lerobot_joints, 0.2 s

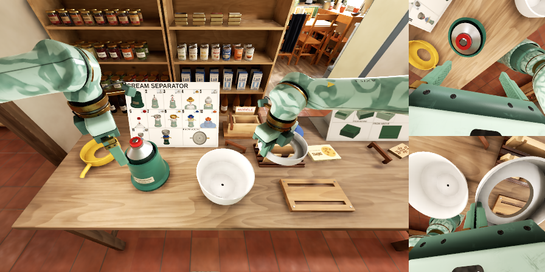R joints 110 43 -110 110 -112 91 9, 458 -194 192, 0 0 -100, 48 -88 0, 2. L joints 109 55 -94 118 134 -112 43, 425 240 260, 0 0 -100, -83 -56 0, 110. Torso joints 323. Base. Head 0 46. Camera 153 2 580, 70 0 -72, 0 -100 0
{"right_j1.pos": 110.5, "right_j2.pos": 43.2, "right_j3.pos": -110.4, "right_j4.pos": 109.9, "right_j5.pos": -112.0, "right_j6.pos": 90.8, "right_j7.pos": 8.8, "right_grip.pos": 2, "left_j1.pos": 108.6, "left_j2.pos": 55.1, "left_j3.pos": -94.2, "left_j4.pos": 117.9, "left_j5.pos": 134.3, "left_j6.pos": -111.6, "left_j7.pos": 43.0, "left_grip.pos": 100, "t1.pos": 322.7, "forward.pos": 0.0, "left.pos": 0.0, "turn_left.pos": 0.0, "pan.pos": 0.1, "tilt.pos": 45.9}

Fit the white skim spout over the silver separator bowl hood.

{"right_j1.pos": 110.5, "right_j2.pos": 43.3, "right_j3.pos": -110.5, "right_j4.pos": 110.0, "right_j5.pos": -112.1, "right_j6.pos": 90.8, "right_j7.pos": 8.8, "right_grip.pos": 0, "left_j1.pos": 108.7, "left_j2.pos": 54.9, "left_j3.pos": -94.2, "left_j4.pos": 118.0, "left_j5.pos": 134.3, "left_j6.pos": -111.6, "left_j7.pos": 43.2, "left_grip.pos": 100, "t1.pos": 322.7, "forward.pos": 12.2, "left.pos": 38.9, "turn_left.pos": 0.0, "pan.pos": 0.1, "tilt.pos": 45.9}
